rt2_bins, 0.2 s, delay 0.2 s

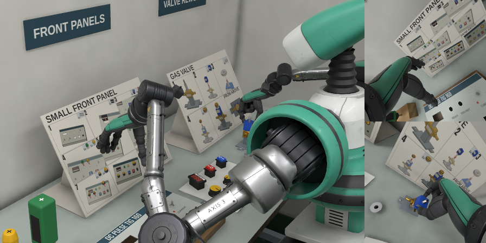R 480 -381 96, -1 0 -100, 100 6 -1, 18, tips 15 23 124, 15 67 126, 7 45 62, -10 43 56, -22 42 51. L 469 249 210, 0 0 -100, -100 0 0, 96, tips 15 12 123, 21 -106 124, 4 -106 125, -13 -107 122, -28 -104 102. Base. Camera -283 1006 779, 56 -72 -41, -78 -62 4

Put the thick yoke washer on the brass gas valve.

0 128 129 139 128 128 128 164 128 128 128 128 129 128 128 128 131 128 126 130 129 127 131 128 128 128 128 128 128 0 128 128 128 128 128 128 128 128 128 128 128 128 128 128 128 128 128 128
